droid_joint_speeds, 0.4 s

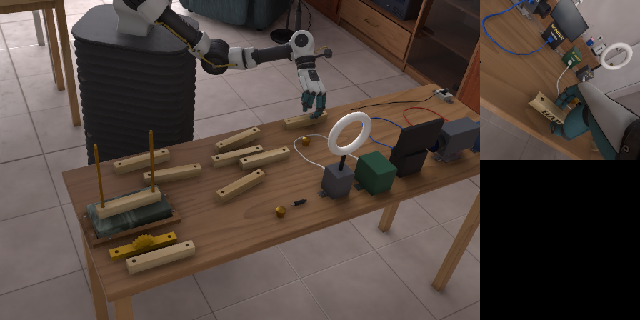R joints 53 -10 66 -49 -89 47, 647 -262 39, -7 -20 -98, 60 -79 12, 36, tips 15 21 124, 24 72 126, 6 72 125, -10 40 66, -22 39 60. Torso joints 209. Base. Camera 581 -1696 968, -8 77 -63, 98 17 8

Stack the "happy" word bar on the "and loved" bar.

[-0.03, 0.00, -0.03, 0.00, 0.04, 0.04, 0.63, 0.000, 0.000, 0.000, 0.000, 0.000, 0.000, 0.000, 0.000, 0.000, 0.000, 0.000, 0.000, 0.000, 0.000, 0.000, 0.000, 0.000, 0.000, 0.000]
